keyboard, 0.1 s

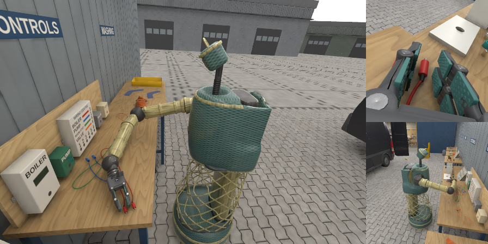R -240 723 503, 51 38 -77, -83 0 -56, 30. Base. Camera 753, 3 47 88, 100 -6 0

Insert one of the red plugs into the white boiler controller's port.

> f1
